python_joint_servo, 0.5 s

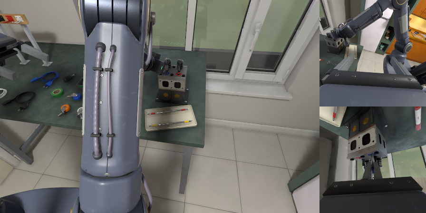R joints -14 43 -16 92 -94 39 114, 653 -299 195, 63 -51 -59, 63 78 0, 7. L joints -1 16 0 98 46 83 81, 398 58 387, -19 -90 -39, -97 12 20, 110. Torso joints 535. Camera 7 -300 626, 69 3 -73, 0 -100 -4
right.servo_j([-0.252, 0.753, -0.273, 1.601, -1.644, 0.680, 1.996])
right.gripper.move(0.007)
left.servo_j([-0.024, 0.282, 0.008, 1.710, 0.805, 1.449, 1.416])
left.gripper.move(0.110)
torso.move(0.535)

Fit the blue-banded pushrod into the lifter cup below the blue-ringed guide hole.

right.servo_j([-0.248, 0.761, -0.276, 1.599, -1.655, 0.674, 2.009])
right.gripper.move(0.000)
left.servo_j([-0.024, 0.283, 0.008, 1.709, 0.805, 1.449, 1.416])
